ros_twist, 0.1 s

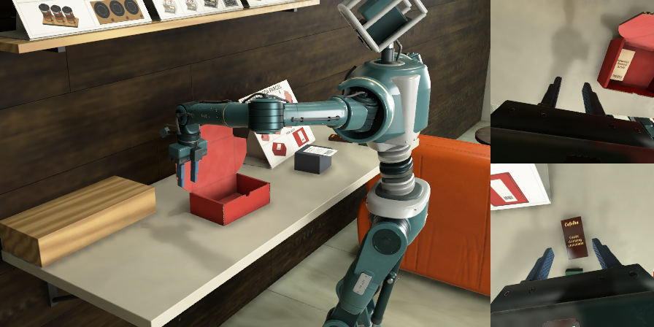R 341 -718 99, 37 3 -93, 5 -100 -1, 74. L 511 382 184, 10 -3 -99, -29 -96 0, 40. Base. Camera -345 1779 830, 40 -85 -34, -90 -43 -1

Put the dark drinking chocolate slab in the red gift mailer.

right_twist: {linear: {x: 0.000, y: 0.000, z: 0.000}, angular: {x: 0.00, y: 0.00, z: 0.00}}
right_gripper: {position: 0.074}
left_twist: {linear: {x: 0.000, y: 0.000, z: 0.000}, angular: {x: 0.00, y: 0.00, z: 0.00}}
left_gripper: {position: 0.040}
cmd_vel: {linear: {x: -0.001, y: -0.059}, angular: {z: 0.06}}
